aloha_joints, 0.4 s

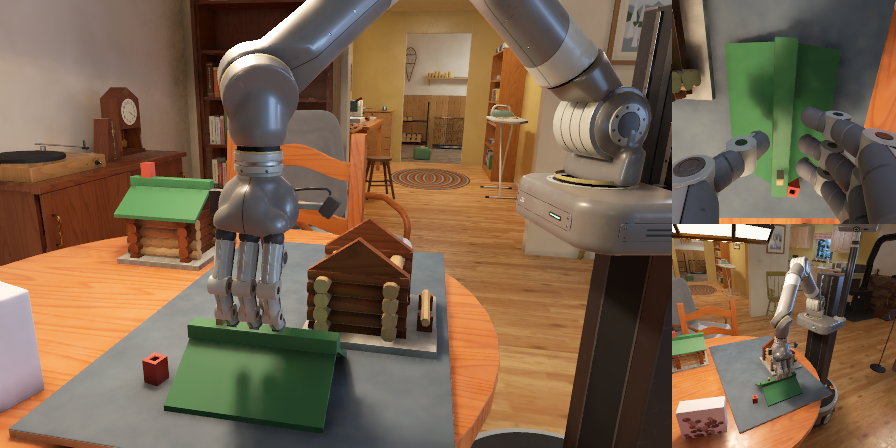R joints -10 42 18 88 -29 59 -60, 630 242 129, 1 3 -100, 24 97 3, 29, tips 0 -27 175, 30 25 178, 0 25 178, -30 25 178. Torso joints 731. Base. Camera 566 832 404, -6 -96 -27, -100 5 2
[-0.169, 0.739, 0.314, 1.538, -0.513, 1.033, -1.051, 0.19, 0.000, -0.027, 0.175, 0.030, 0.025, 0.178, 0.000, 0.025, 0.178, -0.030, 0.025, 0.178, 0.731, 0.000, 0.000, 0.000]

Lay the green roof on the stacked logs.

[-0.175, 0.781, 0.306, 1.548, -0.510, 0.974, -1.023, 0.20, 0.000, -0.027, 0.176, 0.030, 0.025, 0.178, 0.000, 0.025, 0.178, -0.030, 0.026, 0.178, 0.731, 0.000, 0.000, 0.000]
